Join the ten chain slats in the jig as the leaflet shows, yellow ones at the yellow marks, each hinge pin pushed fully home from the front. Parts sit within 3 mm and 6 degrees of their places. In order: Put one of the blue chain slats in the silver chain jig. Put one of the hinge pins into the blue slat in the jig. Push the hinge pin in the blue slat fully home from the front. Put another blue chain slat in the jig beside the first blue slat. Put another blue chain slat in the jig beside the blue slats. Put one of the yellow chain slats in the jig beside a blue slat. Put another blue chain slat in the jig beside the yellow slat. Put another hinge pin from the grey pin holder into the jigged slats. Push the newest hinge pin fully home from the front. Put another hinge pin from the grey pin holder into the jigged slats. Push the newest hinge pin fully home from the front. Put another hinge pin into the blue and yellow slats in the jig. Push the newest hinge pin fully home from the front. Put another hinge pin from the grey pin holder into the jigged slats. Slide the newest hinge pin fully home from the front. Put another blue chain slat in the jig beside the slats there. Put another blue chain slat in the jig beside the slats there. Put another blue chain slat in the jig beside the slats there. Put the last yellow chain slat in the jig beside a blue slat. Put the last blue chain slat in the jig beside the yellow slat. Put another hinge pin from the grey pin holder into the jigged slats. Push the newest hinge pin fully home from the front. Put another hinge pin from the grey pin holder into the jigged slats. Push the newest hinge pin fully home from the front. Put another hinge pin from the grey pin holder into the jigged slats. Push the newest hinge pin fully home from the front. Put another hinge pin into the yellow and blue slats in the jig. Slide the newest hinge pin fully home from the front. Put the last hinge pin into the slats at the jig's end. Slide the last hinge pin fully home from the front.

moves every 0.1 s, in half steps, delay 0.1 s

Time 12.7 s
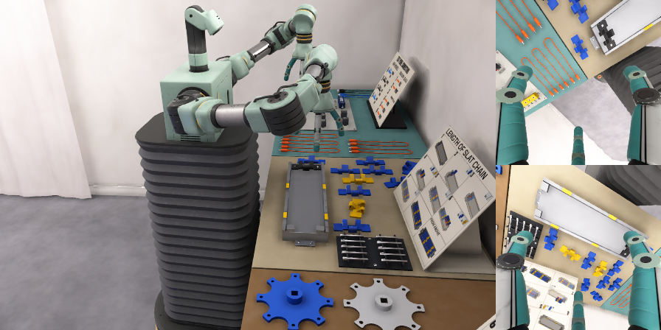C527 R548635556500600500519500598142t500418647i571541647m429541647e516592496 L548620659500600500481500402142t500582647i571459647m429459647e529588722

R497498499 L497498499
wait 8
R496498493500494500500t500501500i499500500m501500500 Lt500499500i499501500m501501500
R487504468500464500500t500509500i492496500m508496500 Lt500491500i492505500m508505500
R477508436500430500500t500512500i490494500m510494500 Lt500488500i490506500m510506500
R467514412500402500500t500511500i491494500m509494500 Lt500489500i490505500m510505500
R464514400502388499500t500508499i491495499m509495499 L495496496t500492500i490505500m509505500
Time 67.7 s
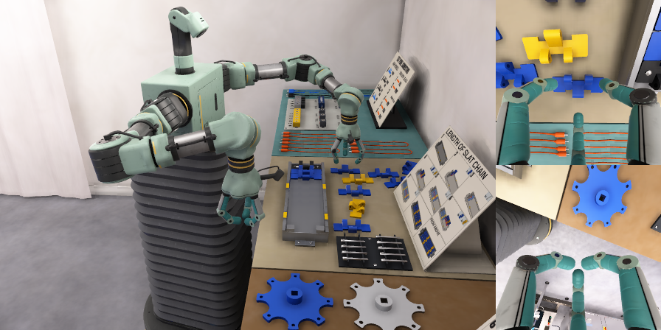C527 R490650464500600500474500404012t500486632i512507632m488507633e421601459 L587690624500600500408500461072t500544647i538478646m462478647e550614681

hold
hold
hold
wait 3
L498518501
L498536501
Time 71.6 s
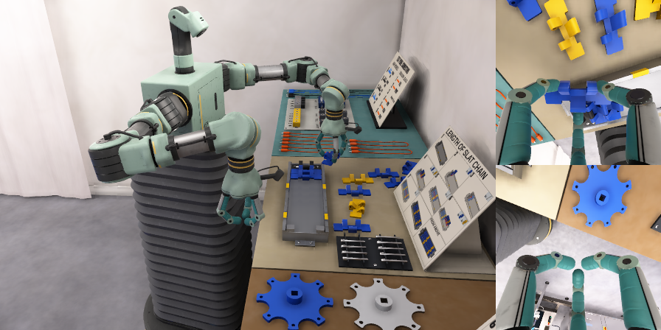C527 R490650464500600500474500404012t500486632i512507632m488507633e421601459 L568678609500600501520501402058t500538646i535481647m471483645e551616677

L442498458500380500500m509505498e506548464
L443498460500380500500e505550462
L443498460500380500500e504550460
L443498460500380500500
L442498458500380500500
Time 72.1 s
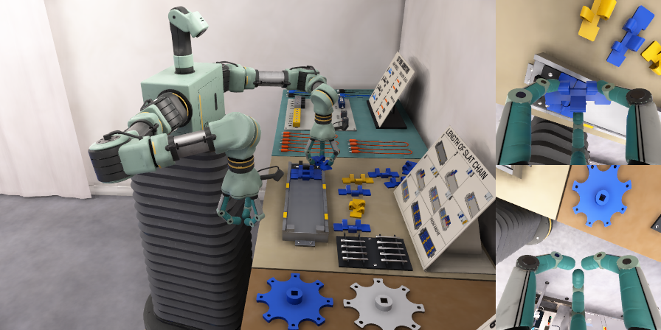C527 R490650464500600500474500404012t500486632i512507632m488507633e421601459 L557678601500600501585501447058t500538646i535481647m471483646e552625670

L442498458500380500500i485513494
L445504461500384500500
L448516464500392500500e498542454
L459526471500414500500t501487497m508504498e497536464
L473534483500446500500e495532480
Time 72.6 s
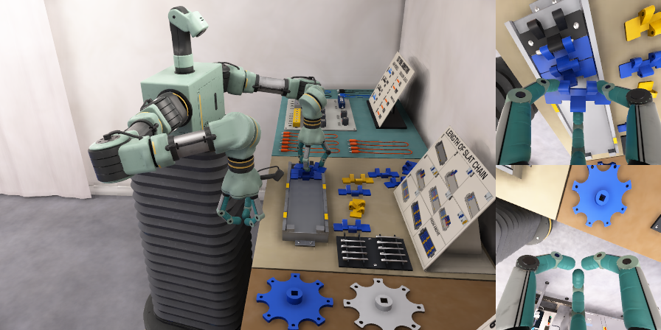C527 R490650463500600500474500404012t500486632i512507632m488507633e421601459 L546680593499600500597500523058t500538646i535481646m471483646e552633661

L487530494
hold
hold
hold
Lm506504498
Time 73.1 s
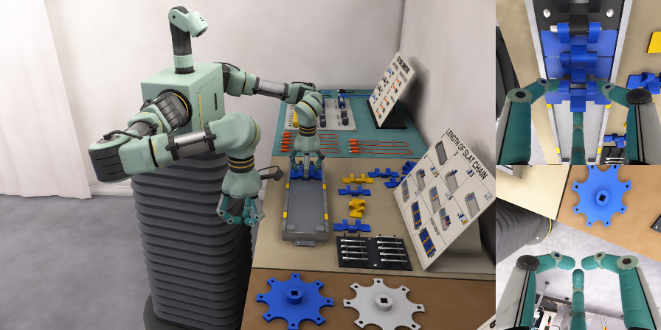C527 R490650464500600500474500404012t500486632i512507632m488507633e421601459 L544685591499600500592500539059t500538646i535481646m471483646e551636660

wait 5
L499500503502500499500
L499502503504498500500
L499506503e504490491
L498508501504498500500e505488492
L497512502e503492498
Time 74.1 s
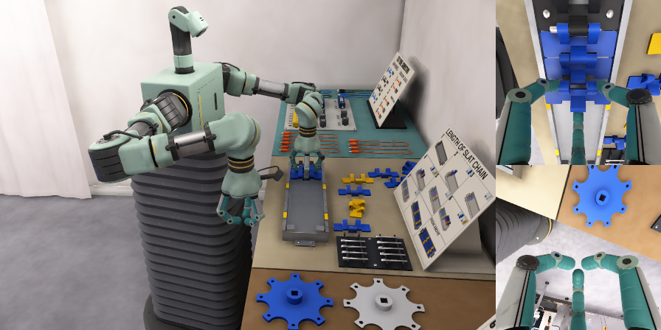C527 R490650464500600500474500404012t500486632i512507632m488507633e421601459 L544685591499600502592500539059t500538646i535481646m471483646e551635659

L498512501t501487497i485514495m506503499
L498512504
L499512503
L499512503
L499512503
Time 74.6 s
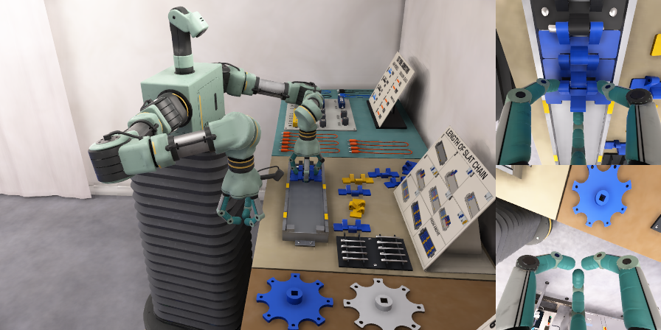C527 R490650464500600500474500404012t500486632i512507632m488507633e421601459 L544688591500600503592499540059t500538646i535481646m471483646e551636659

L498512501
L497514502
L497512502
hold
hold
